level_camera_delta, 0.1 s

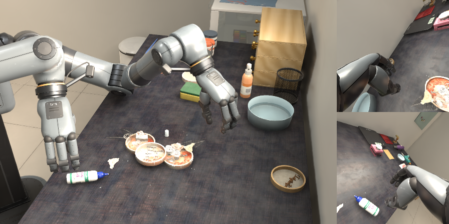R -219 566 637, 0 100 0, 25 0 -97, 43, tips 17 17 123, 26 77 125, 6 77 124, -15 78 121. L 127 580 782, 8 100 -4, -70 9 71, 35, tips 17 -22 124, 26 -74 125, 6 -73 124, -13 -40 67. Camera 1437, 0 57 82, 100 0 0

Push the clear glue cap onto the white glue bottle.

R513528529500507500499t500500500i500500500m500501500r500500500 L484498508501505501493t500497500i500506500m500505500r500500500
